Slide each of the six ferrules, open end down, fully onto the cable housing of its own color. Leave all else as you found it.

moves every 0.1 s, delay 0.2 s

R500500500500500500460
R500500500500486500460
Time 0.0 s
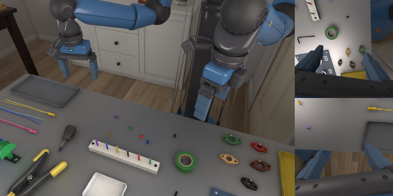C542 R443610398500600500401500514094e509567439 L540593343496600500568503573094e597559396

R500500500500464500460
R500499500500451500500
R500499500500447500500
R500500500500447500460
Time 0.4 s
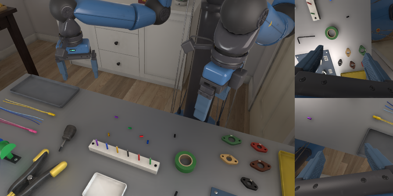C542 R443610398500600500403500478088e509567439 L540593343496600500568503573094e597559396

R500500500500447500460
R500500501500447500468
R500500501500447500500
R501500500500447500500
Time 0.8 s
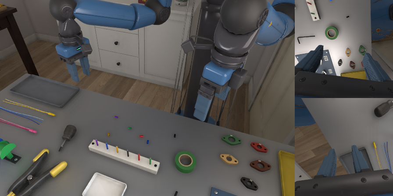C542 R443610398500600500450500414031e509567439 L540593343496600500568503573094e597559396

R501499500500447500500
R502500498499458502500
R505501496497477504500
R511503491494487505500
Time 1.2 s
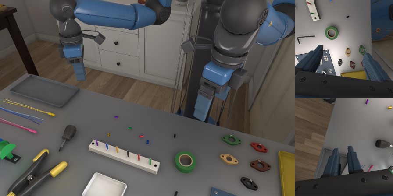C542 R443610398500600499526499404020e509567439 L540593343496600500568503573094e597559396

R517504485492488507500
R523505481491487508500
R527507478491486507500
R529508475491486507500
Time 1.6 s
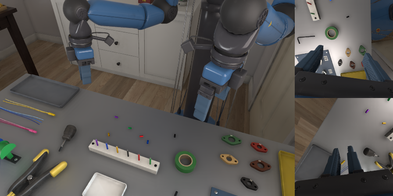C542 R449612392492599489549494413020e516567443 L540593343496600500568503573094e597559396

R531508473491486507500
R533509471491487507500
R535509470491487508500
R535509470491486507500
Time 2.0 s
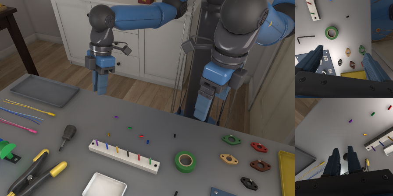C542 R462615381485595474567490427020e526566452 L540593343496600500568503573094e597559396

R535509470491486507500
R535509470490486507500
R535510470490486507500
R533509471491486507500
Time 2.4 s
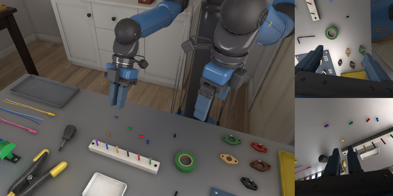C542 R478619368481589458582491444020e528565461 L540593343496600500568503573094e597559396

R531508473491486507500
R528507476491486507500
R525507479491486507500
R520505483492488506500
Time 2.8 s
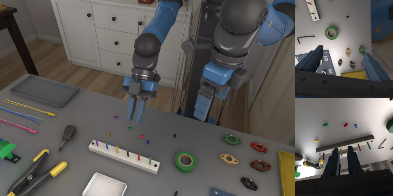C542 R492623355483580443593494464020e524564465 L540593343496600500568503573094e597559396

R515504487493490505500
R508502492495493503500
R503501497
hold
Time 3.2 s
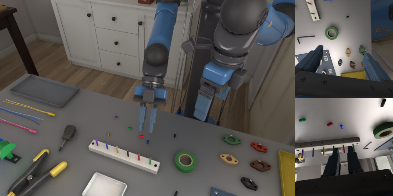C542 R500625349486572431598500480020e522565465 L540593343496600500568503573094e597559396

hold
R500501500500500500497
R501506500500499500496
R501512500
R501514501500499500500
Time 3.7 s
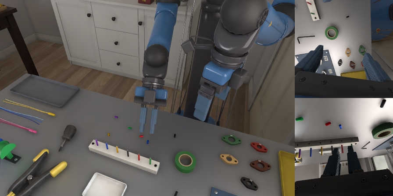C542 R500626348487571431598500482020e522565465 L540593343496600500568503573094e597559396

R501514501500498500497
R500515500
R500515500500499500500
R501514501500499500500
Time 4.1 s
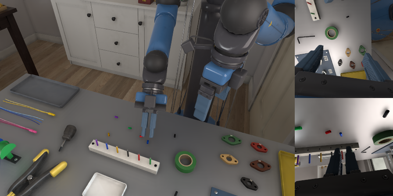C542 R501632348489571430599500484014e522565464 L540593343496600500568503573094e597559396

R501513501500499500500
R500510500500499500500
R499506500
hold
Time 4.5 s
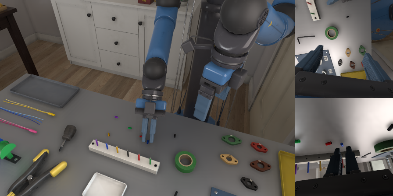C542 R501638348490571430599500486014e521565462 L540593343496600500568503573094e597559396

hold
hold
R501501500500500500497
R501501500500500500496
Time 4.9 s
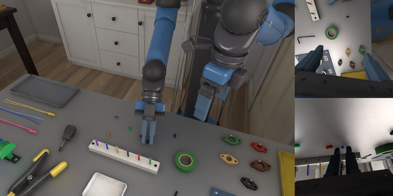C542 R501639348490570430599500486014e521565461 L540593343496600500568503573094e597559396

hold
R500501501
hold
R500501500501500500497
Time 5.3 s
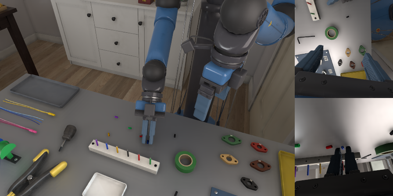C542 R501639348490570430599500486009e521565461 L540593343496600500568503573094e597559396

hold
R500501500500500500500
hold
hold
R499490500502496503490
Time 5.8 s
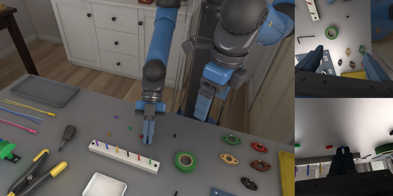C542 R501639349490570430599500486005e521565461 L540593343496600500568503573094e597559396

R499479500504492506500
R497476499505489509500
R496480499506486510500
R495485499506486511500
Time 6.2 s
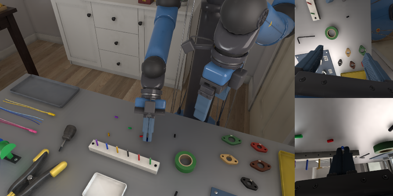C542 R500635349491572431600505492005e522565462 L540593343496600500568503573094e597559396

R495489499506486511500
R494494498506486511500
R494498498506486511500
R493499499506486511500
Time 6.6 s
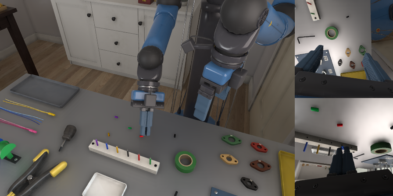C542 R498628348493577436597521515005e522565461 L540593343496600500568503573094e597559396

R493499500507486511500
R493500499507486511500
R492500499506486510500
R492500499506486510500
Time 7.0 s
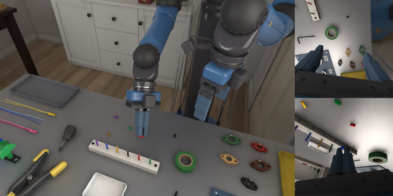C542 R495627348493582443586534538005e521566457 L540593343496600500568503573094e597559396

R492500499507486511500
R492500499507486511500
R492500499506486511500
R491500499506486511500
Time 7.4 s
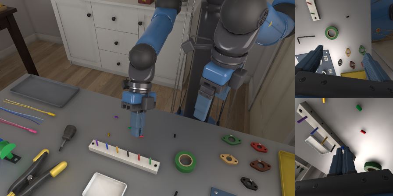C542 R492628347491586449569542559005e520567453 L540593343496600500568503573094e597559396

R491499499506486511500
R492499499506486511500
R492500499506486511500
R491500499506486511500
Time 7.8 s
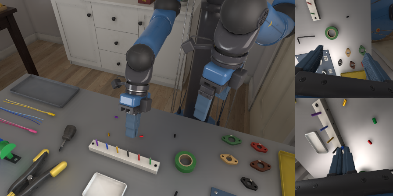C542 R488628347487588455546546576005e519567449 L540593343496600500568503573094e597559396

R491500499507485511500
R492500499507486511500
R492499499506486511500
R492499499506486511500
